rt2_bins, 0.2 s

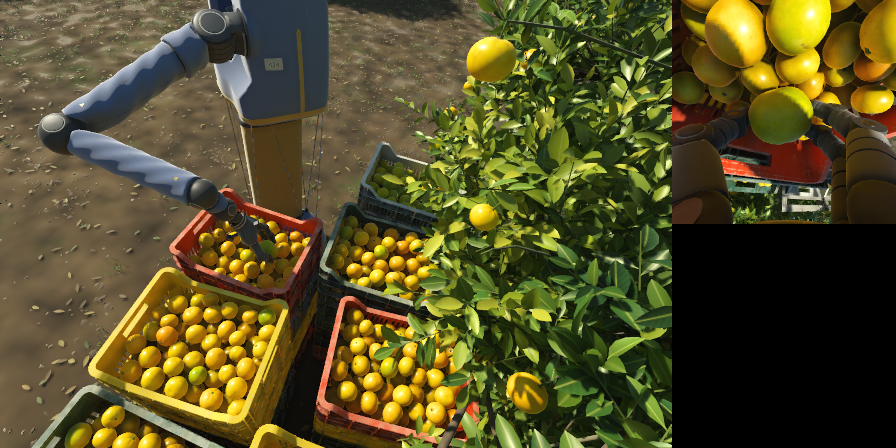R 620 -253 933, 11 46 -88, -97 25 0, 62, tips 0 -49 176, 15 39 178, -15 30 178. Camera 1353 -400 1953, -56 32 -76, 42 91 8

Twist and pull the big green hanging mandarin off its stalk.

0 128 128 125 128 128 128 177 128 128 128 128 128 128 128 128 128
